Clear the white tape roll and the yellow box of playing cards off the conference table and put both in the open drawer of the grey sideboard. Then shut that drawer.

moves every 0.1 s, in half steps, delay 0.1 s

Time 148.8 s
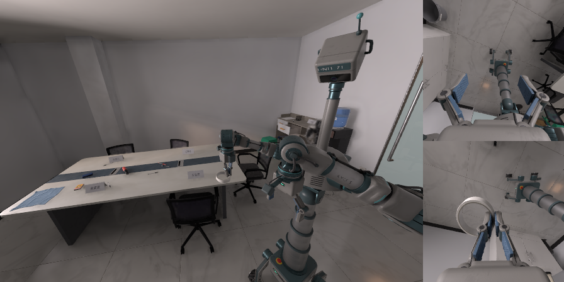C521 R514616415500600500588500547006e537594486 L553603339500600499454501589096e625584318

B566497481
B568497480
B570497479
B571497478
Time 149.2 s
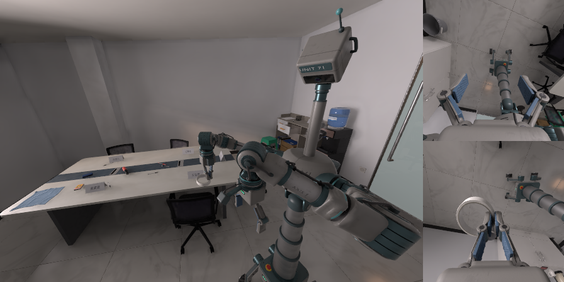C521 R487617410500600500591500542006e515594480 L522603333500600499459500591096e593584307

B573497478
B574497478
B574497478
B576497477
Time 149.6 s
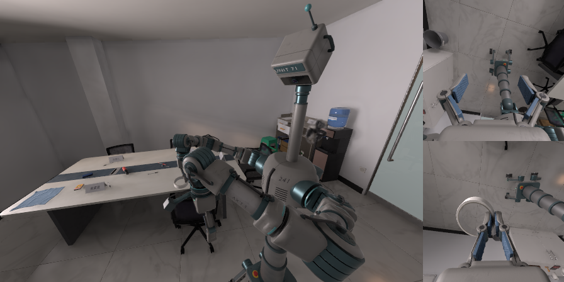C521 R458617408500600500593500536006e490594476 L487603328500600499465501594096e557584298

B577497477
B576497477
B576496477
B577496477
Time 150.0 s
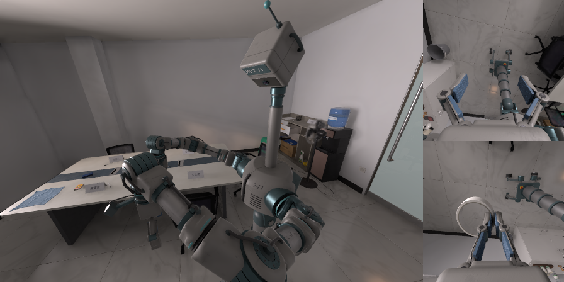C521 R427617407500600500596500529006e464594473 L450603325500600499472501596096e518584290

B577497478
B576497478
B576497477
B573497478
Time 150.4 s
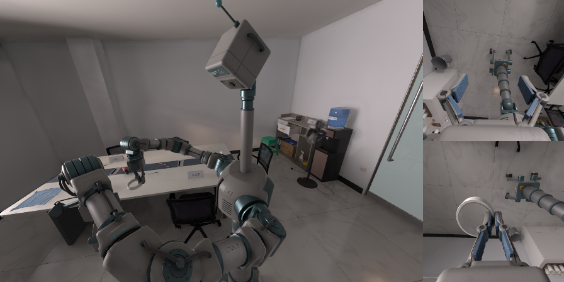C521 R396617408500600500597500523006e437594471 L414603325500600499478501598096e479584286

B572497478
B571497479
B569497480
B567497480
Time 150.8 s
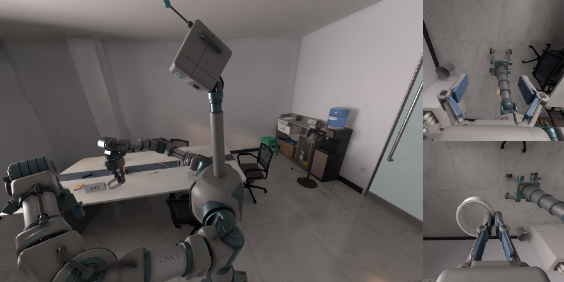C521 R367617412500600500599500516006e412594472 L379603328500600499485501599096e442584284

B565497480
B562498481
B561498482
B557498483
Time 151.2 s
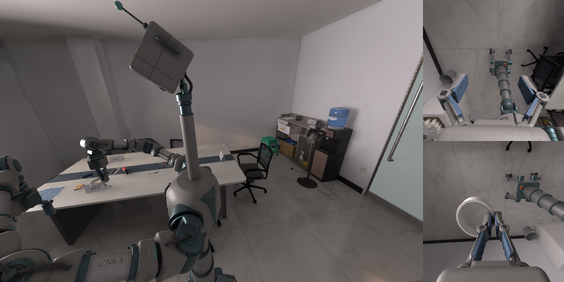C521 R338617417500600500600500510006e384594474 L345603332500600499491501600096e400584285

B554498484
B552498485
B549498486
B545498486
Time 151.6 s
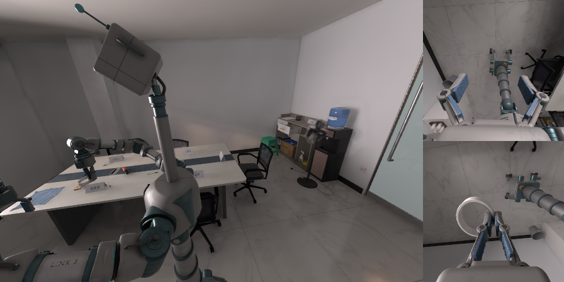C521 R320617421500600500600500506006e370594476 L323603336499600499495501600096e379584286

B541499487
B538499488
B535499490
B530499491
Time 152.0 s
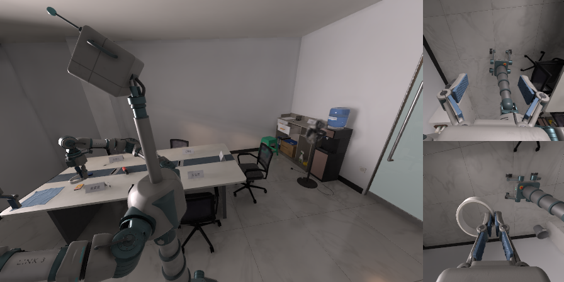C521 R302617426500600500600500502006e353594479 L302603341499600499499501600096e353584289

B527499492
B523499493
B519500495
B514500496
